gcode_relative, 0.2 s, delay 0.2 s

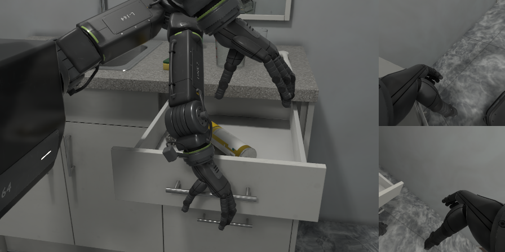R 466 87 323, 0 0 -100, 100 0 0, 81, tips 13 -10 103, 18 89 104, 3 90 105, -11 90 102, -24 88 86. L 384 174 26, -26 -9 -96, -95 18 24, 70, tips 13 2 105, 17 -81 106, 4 -81 106, -10 -81 102, -22 -78 90. Camera 477 -483 518, -17 90 -40, 98 19 0

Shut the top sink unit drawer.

T2 G91 G1 X0.7 Y6.4 Z-0.6 A0.6 B-0.3 C0.5 S69.9
